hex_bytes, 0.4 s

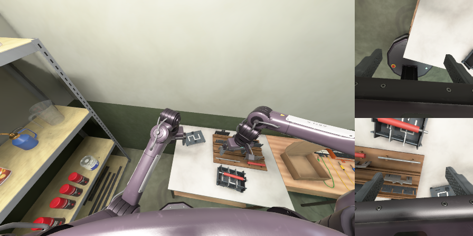R 300 617 282, 0 100 0, -100 0 -6, 110. L -29 567 310, 0 100 0, 100 0 6, 110. Base. Camera 1551, 0 76 65, 100 0 0

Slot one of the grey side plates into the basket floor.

7F98008038008008000008038028018008008000008C4637A4C
